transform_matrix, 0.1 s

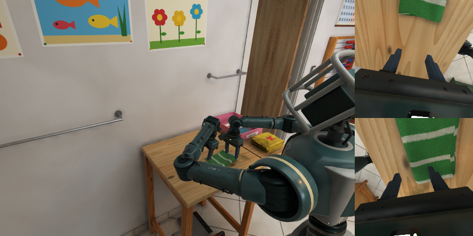R 490 -108 66, -4 -2 -100, 100 4 -4, 62. L 516 78 118, 16 -1 -99, -99 2 -16, 56. Base. Camera -155 694 762, 76 -49 -43, -54 -84 1
right matrix: -0.038 0.999 -0.039 0.490 0.999 0.037 -0.024 -0.108 -0.022 -0.040 -0.999 0.066; gripper: 0.062
left matrix: -0.017 -0.988 0.156 0.516 -1.000 0.015 -0.010 0.078 0.008 -0.157 -0.988 0.118; gripper: 0.056
base: 0.000 0.000 0.000

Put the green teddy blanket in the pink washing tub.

right matrix: -0.054 0.997 -0.048 0.470 0.998 0.053 -0.024 -0.094 -0.022 -0.049 -0.999 0.050
left matrix: -0.017 -0.971 0.238 0.484 -1.000 0.015 -0.010 0.112 0.006 -0.238 -0.971 0.133
